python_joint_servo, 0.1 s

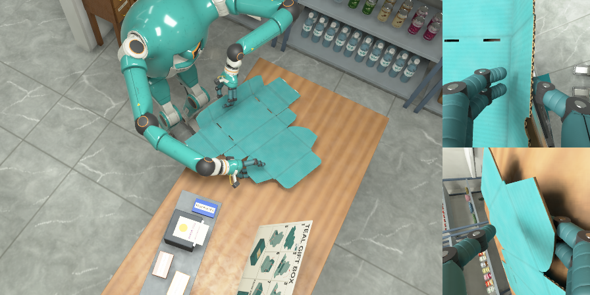R joints 94 49 -48 51 123 -54 119, 761 -119 56, 40 80 -45, -21 -40 -90, 50, tips 0 -34 146, 12 33 146, -12 33 147. L joints 125 58 -82 124 86 -59 96, 437 -27 56, 23 -41 -88, -97 0 -25, 24, tips 0 21 145, 12 -20 146, -12 -19 146. Torso joints 383. Base. Camera 1151 -694 1572, -32 31 -89, 63 78 4
right.servo_j([1.634, 0.861, -0.837, 0.882, 2.150, -0.939, 2.081])
right.gripper.move(0.050)
right.move_thumb(0.000, -0.034, 0.146)
right.move_index(0.012, 0.033, 0.146)
right.move_middle(-0.012, 0.033, 0.147)
left.servo_j([2.188, 1.004, -1.429, 2.170, 1.509, -1.034, 1.675])
left.gripper.move(0.024)
left.move_thumb(0.000, 0.021, 0.145)
left.move_index(0.012, -0.020, 0.146)
left.move_middle(-0.012, -0.019, 0.146)
torso.move(0.383)
base.move(0.000, 0.000, 0.000)

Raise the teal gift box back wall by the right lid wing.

right.servo_j([1.634, 0.863, -0.838, 0.886, 2.150, -0.937, 2.084])
right.gripper.move(0.044)
right.move_thumb(0.000, -0.029, 0.146)
right.move_index(0.012, 0.028, 0.147)
right.move_middle(-0.012, 0.032, 0.147)
left.servo_j([2.208, 1.038, -1.405, 2.187, 1.554, -1.052, 1.659])
left.gripper.move(0.037)
left.move_thumb(0.000, 0.030, 0.145)
left.move_index(0.012, -0.029, 0.146)
left.move_middle(-0.012, -0.029, 0.146)
